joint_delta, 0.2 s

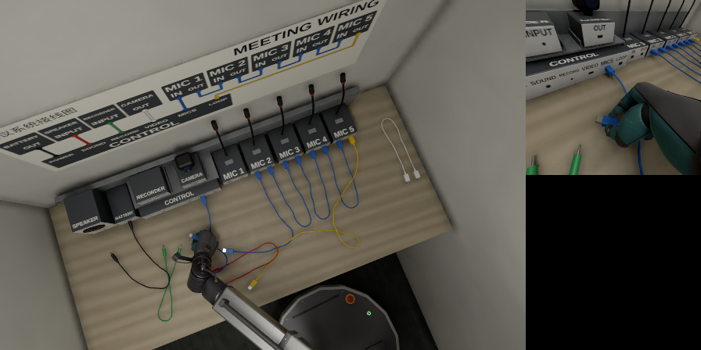R joints -31 71 197 -37 -51 118, 735 318 16, 32 37 -87, 54 -83 -16, 0, tips 12 35 122, 17 60 122, 7 32 72, -7 28 67, -17 29 62. Torso joints 699. Base. Camera 611 104 1404, 17 -7 -98, -42 -91 0

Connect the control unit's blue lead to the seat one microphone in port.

R491503500463484515500t507531485i505468486m500500500r499500498l502501501
